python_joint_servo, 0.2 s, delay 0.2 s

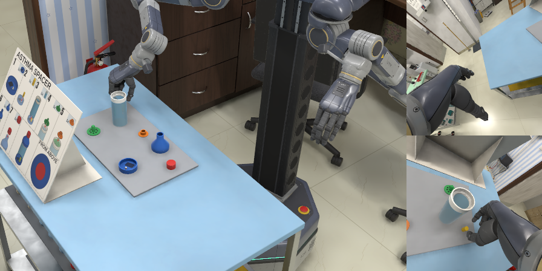R joints 72 75 -105 115 32 -85 95, 436 -332 59, 0 0 -100, 71 -70 0, 15, tips 15 26 124, 16 68 126, 6 44 75, -10 40 66, -21 39 60. L joints 87 75 -49 112 78 -98 14, 394 393 275, 0 0 -100, -100 0 0, 96, tips 15 12 123, 21 -106 124, 4 -106 125, -13 -107 122, -28 -104 102. Torso joints 549. Base. Camera 1625 888 1251, -63 -46 -62, -61 79 4
right.servo_j([1.258, 1.302, -1.838, 2.013, 0.560, -1.491, 1.660])
right.gripper.move(0.015)
right.move_thumb(0.015, 0.026, 0.124)
right.move_index(0.016, 0.068, 0.126)
right.move_middle(0.006, 0.044, 0.075)
right.move_ring(-0.010, 0.040, 0.066)
right.move_little(-0.021, 0.039, 0.060)
left.servo_j([1.525, 1.304, -0.854, 1.952, 1.367, -1.705, 0.236])
left.gripper.move(0.096)
left.move_thumb(0.015, 0.012, 0.123)
left.move_index(0.021, -0.106, 0.124)
left.move_middle(0.004, -0.106, 0.125)
left.move_ring(-0.013, -0.107, 0.122)
left.move_little(-0.028, -0.104, 0.102)
torso.move(0.549)
base.move(0.000, 0.000, 0.000)

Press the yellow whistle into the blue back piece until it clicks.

right.servo_j([1.252, 1.254, -1.893, 1.983, 0.494, -1.465, 1.683])
right.move_index(0.015, 0.068, 0.126)
right.move_ring(-0.010, 0.041, 0.066)
right.move_little(-0.021, 0.038, 0.059)
